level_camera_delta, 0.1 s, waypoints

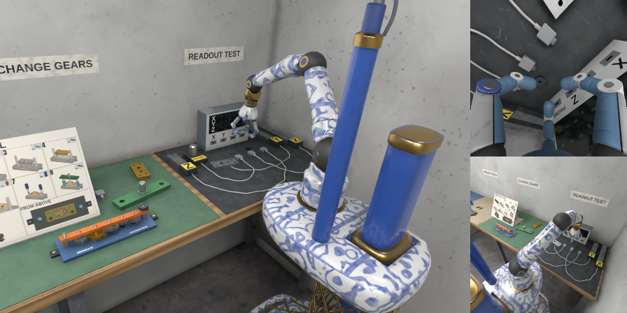R 87 605 1427, -9 99 10, -72 -13 68, 42, tips 0 -29 133, 25 14 133, -25 15 132. Base. Camera 704, 3 45 89, 100 -7 0

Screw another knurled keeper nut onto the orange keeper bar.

R517514529494488493501t500498500i501500499m500500500 B500499500
